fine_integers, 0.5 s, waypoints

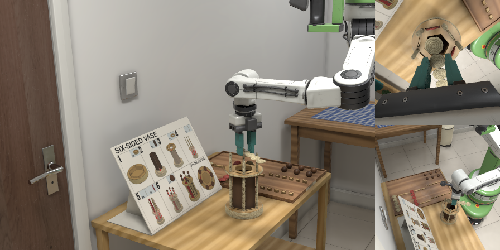R 628 320 224, 0 0 -100, -61 -79 0, 31. Base. Camera 29 1780 774, 47 -84 -28, -88 -48 -3
62766,31985,22397,29710,-10201,36,3086,0,0,0

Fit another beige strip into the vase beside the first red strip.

62759,32081,17741,29752,-10070,35,2866,1,21,-1
